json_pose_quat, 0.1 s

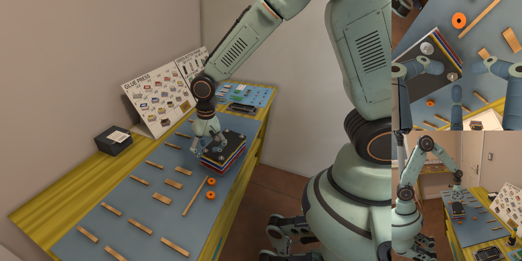R 402 75 117, 1 0 -100, 95 30 1, 42, tips 0 -29 132, 25 15 133, -25 14 133. Base. Camera 160 536 575, 43 -70 -58, -87 -49 -5
{"arm": {"position": [0.402, 0.075, 0.117], "rotation": [0.002, 0.591, 0.806, 0.004], "gripper": 0.042, "thumb": [0.000, -0.029, 0.132], "index": [0.025, 0.015, 0.133], "middle": [-0.025, 0.014, 0.133]}, "base": [0.000, 0.000, 0.000]}

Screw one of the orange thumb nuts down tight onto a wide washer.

{"arm": {"position": [0.375, 0.116, 0.100], "rotation": [0.002, 0.567, 0.824, 0.004], "gripper": 0.043, "thumb": [0.000, -0.029, 0.133], "index": [0.026, 0.015, 0.133], "middle": [-0.025, 0.015, 0.133]}}
